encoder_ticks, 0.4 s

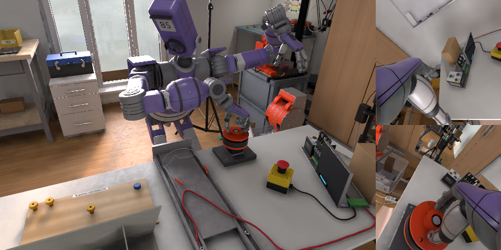R joints 128 26 -84 111 87 -60 13, 449 83 131, 1 -1 -100, 27 96 0, 46, tips 15 15 124, 24 76 125, 7 76 125, -10 43 56. L joints 151 82 -61 119 89 -115 51, 380 372 335, 0 0 -100, -94 -34 0, 96, tips 15 12 123, 21 -106 124, 4 -106 125, -13 -107 122. Torso joints 296. Base. Camera 1212 -469 688, -79 35 -50, 41 91 -1
3504,2343,1090,3309,3039,1369,2194,46,15,15,124,24,76,125,7,76,125,-10,43,56,3770,2980,1354,3405,3063,734,2627,96,15,12,123,21,-106,124,4,-106,125,-13,-107,122,296,0,0,2048

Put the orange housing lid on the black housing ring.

3491,2344,1082,3313,3022,1377,2196,31,14,27,123,23,70,124,7,71,124,-10,42,56,3770,2980,1354,3405,3063,734,2627,96,15,12,123,21,-106,124,4,-106,125,-13,-107,122,296,0,0,2048
